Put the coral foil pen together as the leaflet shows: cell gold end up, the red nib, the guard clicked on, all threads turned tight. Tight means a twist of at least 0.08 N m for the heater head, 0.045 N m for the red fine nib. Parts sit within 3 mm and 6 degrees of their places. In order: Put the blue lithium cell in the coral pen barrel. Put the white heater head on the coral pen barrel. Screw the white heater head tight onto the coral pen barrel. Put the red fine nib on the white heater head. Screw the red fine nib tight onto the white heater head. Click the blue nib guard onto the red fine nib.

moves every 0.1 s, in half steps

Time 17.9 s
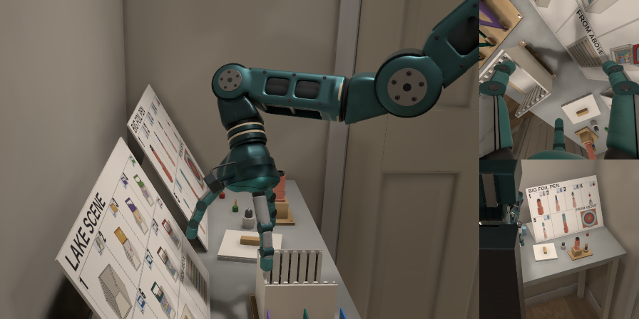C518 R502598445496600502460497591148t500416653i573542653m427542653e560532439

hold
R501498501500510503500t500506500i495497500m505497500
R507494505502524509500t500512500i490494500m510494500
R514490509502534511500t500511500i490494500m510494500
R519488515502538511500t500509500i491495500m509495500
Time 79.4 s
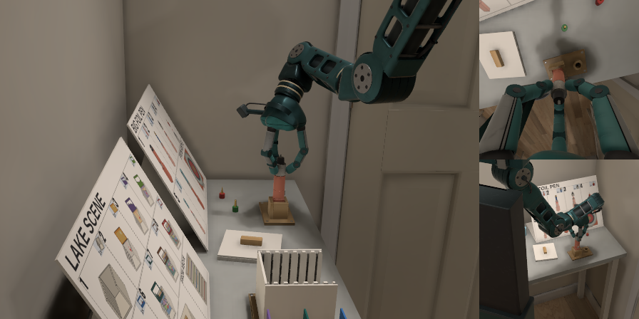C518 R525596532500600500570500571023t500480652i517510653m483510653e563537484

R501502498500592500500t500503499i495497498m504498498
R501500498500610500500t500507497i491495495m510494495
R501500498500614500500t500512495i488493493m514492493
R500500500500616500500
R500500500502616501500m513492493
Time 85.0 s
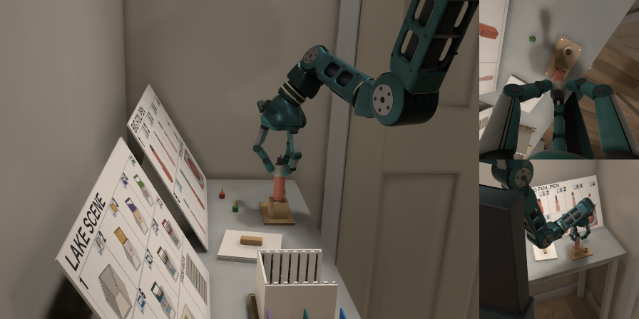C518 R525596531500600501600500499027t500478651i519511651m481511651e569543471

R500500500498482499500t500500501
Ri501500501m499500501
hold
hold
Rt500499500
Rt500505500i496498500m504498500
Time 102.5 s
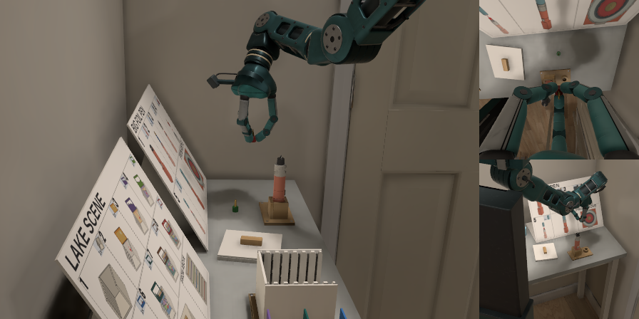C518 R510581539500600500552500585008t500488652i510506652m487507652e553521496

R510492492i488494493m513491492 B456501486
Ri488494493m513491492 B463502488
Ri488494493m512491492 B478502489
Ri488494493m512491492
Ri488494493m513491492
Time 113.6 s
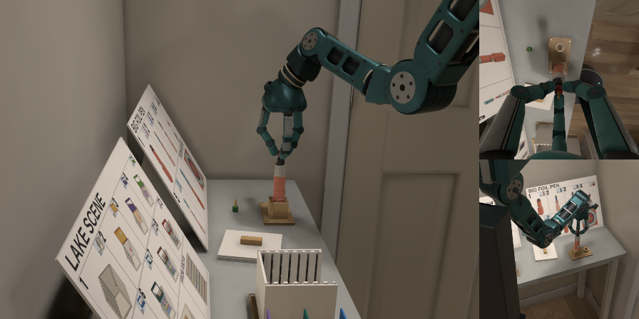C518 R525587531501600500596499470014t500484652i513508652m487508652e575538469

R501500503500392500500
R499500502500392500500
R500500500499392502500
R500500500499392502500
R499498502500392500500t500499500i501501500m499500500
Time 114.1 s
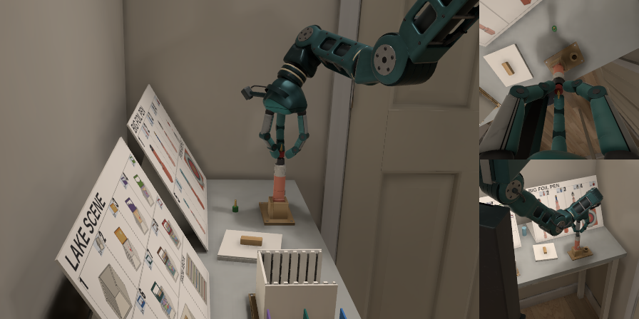C518 R525587531500600501578500563016t500484652i514508652m486508652e571528482

R499498502498392499500
R500498500498398499500t500499500m499501500
R498498499498434499500
R498500499500474500500
R500500500
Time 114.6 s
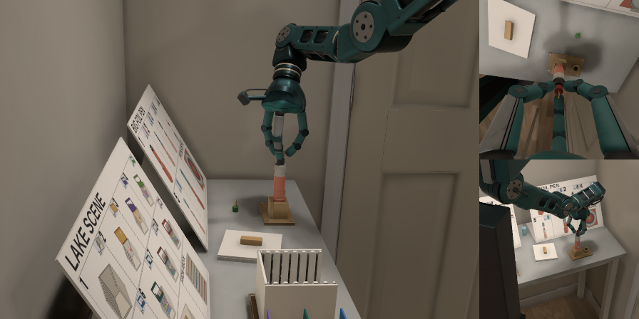C518 R525587531500600500530500595018t500482652i515509652m485509652e563516492

hold
Rt500503500i498499500m502499500
R500500500500502500500t500505500i496498500m504498500
R500500500500504500500t500505500
R500500500500510500500t500505500i496498500m504498500
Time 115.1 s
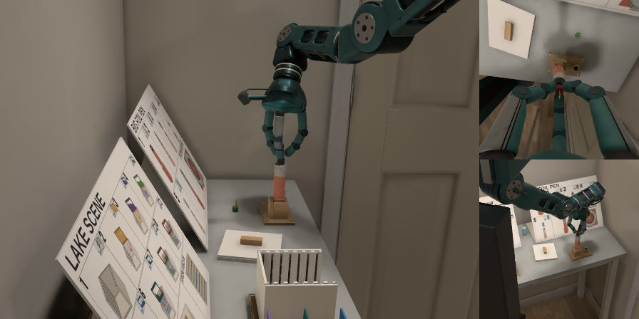C518 R525586531500600500532500595012t500486653i513507653m488507652e563516492

R500500500500520500500t500500499i500500499m504498500
R500502500500552500500t500504498i496497498m503498498
R502502501500586500500t500509495i489493493m509495494
R501502498500604500500t500514493i483490490m514492490
R501500498500608500500t500515493i482489489m516491490
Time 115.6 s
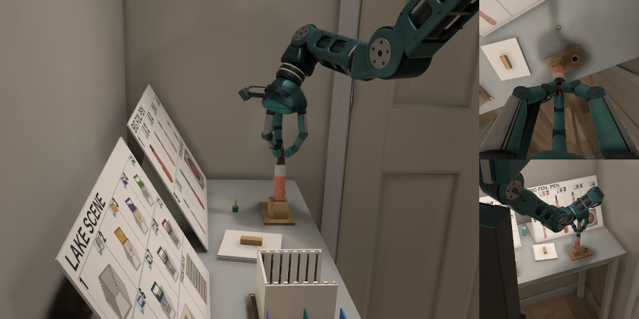C518 R525587531501600500576499565009t500488652i512507652m489506651e569526484

R501500498502608501500t500514493
R500500500502608501500
R499500497500608500500
R499500497500610500500i483490490
R499500497502608501500
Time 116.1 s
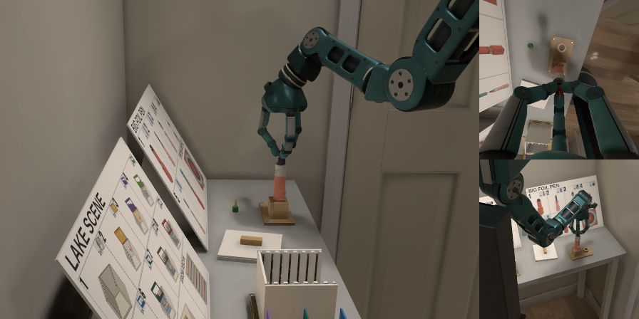C518 R525587531500600500593499463008t500488652i511506652m489506651e575537470

R500500500502600501500
R497498501502566501500
hold
R500500500t500511494i486491491m513492492
Rt500509495i488493493m511494494
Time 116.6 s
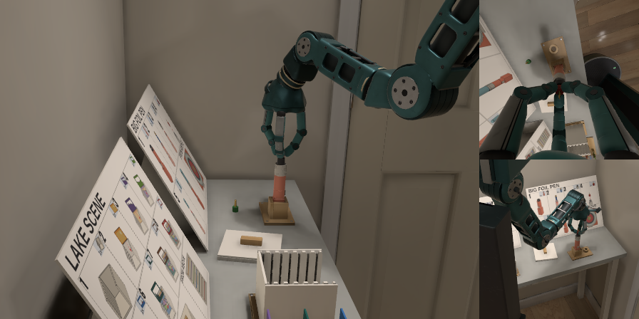C518 R525587531500600500572500431008t500488652i511507652m489506651e575539465

hold
hold
R499500497
R500500496
hold
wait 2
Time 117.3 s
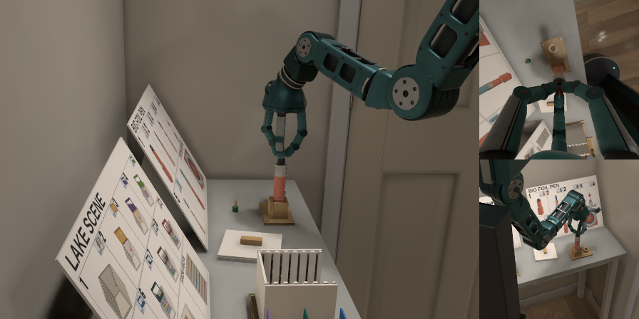C518 R525587531500600500573500431009t500488652i511507652m489506652e575539465

R500498500500498500500t500505498i494496497m506497497
R500498500500496500500t500501500i499500500m501500500
R500498500500492500500t500499500i501500500m499500500
R500500500500482500500t500499500i501501500m499501500
R502500501498448499500t500498499i502501499m498501499
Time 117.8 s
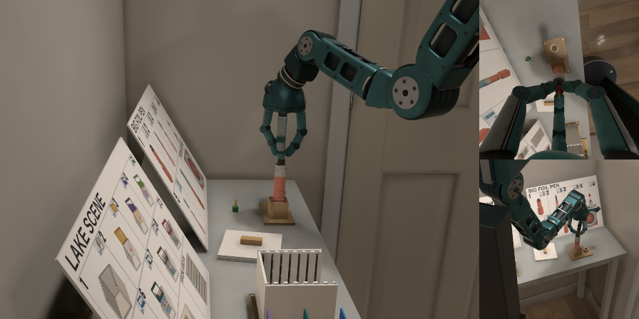C518 R525587531500600500580500440013t500486653i513508653m488507652e575539465

R502500501498414499500t500497499m498501499
R501500503500396500500i502501500
R499500502499392502500t500499500
R499500502499392502500
R500500500500390500500
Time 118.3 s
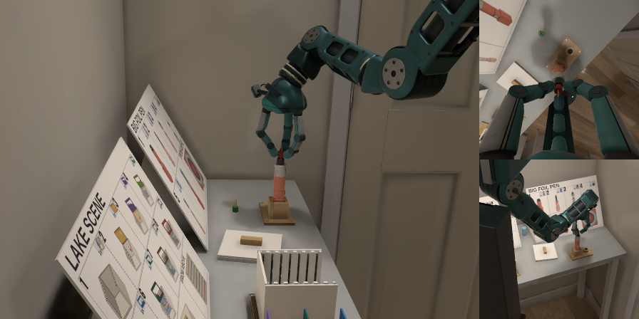C518 R525587531500600500596500528017t500483652i515509652m486508651e574533476

R500500500500392500500
R499498502500392500500m500500501
R499498502498392499500t500499500m499500501
R500498500498398499500
R498498499497436501500
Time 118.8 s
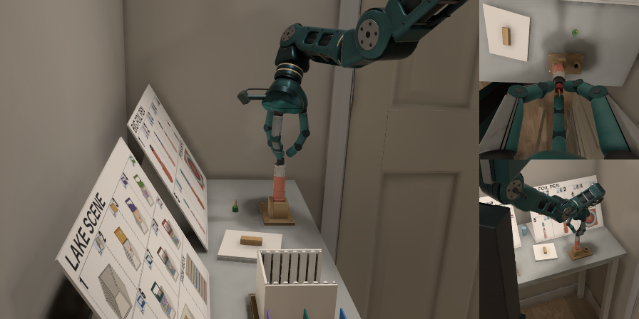C518 R525587531500600500534500594018t500482652i515509652m485508652e565519490

R498500499499474502500
R500500500500496500500m499501500
hold
hold
R500500500
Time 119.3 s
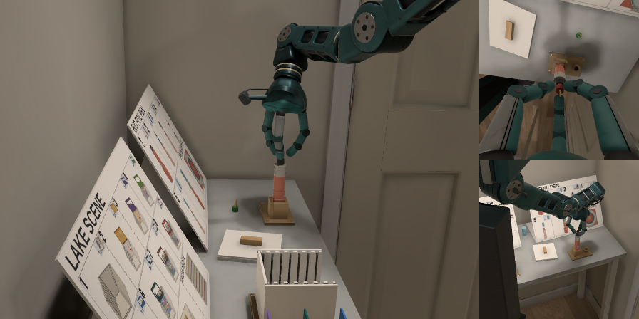C518 R525586531500600500530500595019t500482652i515509652m484509652e563516492

hold
Rt500504500i496498500m504498500
R500500500500504500500
R500500500500508500500t500504500i496498500m504498500
R500500500500510500500t500504500m504498500
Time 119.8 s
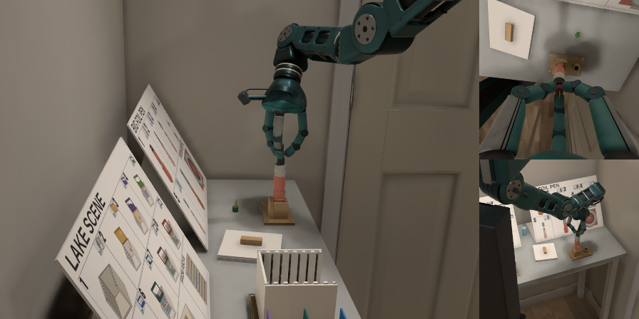C518 R525586531500600500534500594012t500486652i512507653m488507652e563516492

R500502500500532500500t500499500i500500499m504498500
R502502501501570498500t500502499i496497498m503498498
R503502499501598498500t500507496i489493494m509495494
R501500498500608500500t500513493i483490490m514492490
R499500497501610503500t500514493i482489489m516491490
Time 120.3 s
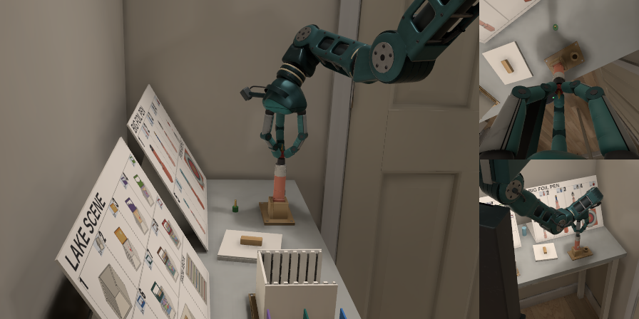C518 R525587531501600500587499549008t500487651i511506652m490506651e570527483

R500500500501610503500
R501500498502610501500
R498500499500608500500
R499500497500608500500
R498500499502608501500
